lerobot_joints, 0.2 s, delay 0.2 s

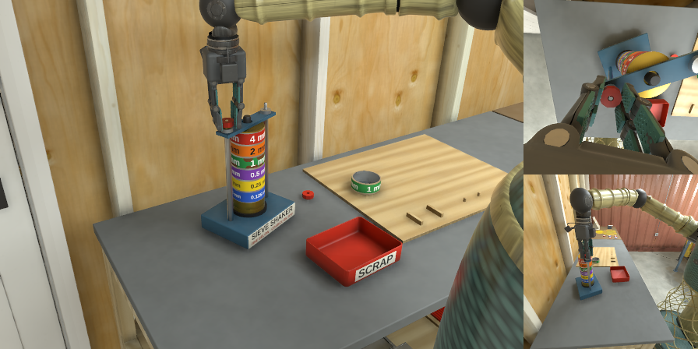R joints 116 15 68 75 -63 -84 -116, 852 37 305, 0 0 -100, -19 -98 0, 27. Torso joints 637. Camera -89 432 718, 78 -40 -48, -46 -89 0
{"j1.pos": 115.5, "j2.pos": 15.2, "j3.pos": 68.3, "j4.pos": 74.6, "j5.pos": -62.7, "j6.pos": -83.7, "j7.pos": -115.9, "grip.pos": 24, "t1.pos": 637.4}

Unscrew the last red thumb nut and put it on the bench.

{"j1.pos": 116.3, "j2.pos": 14.7, "j3.pos": 66.7, "j4.pos": 74.5, "j5.pos": -61.4, "j6.pos": -82.7, "j7.pos": -107.1, "grip.pos": 36, "t1.pos": 637.5}
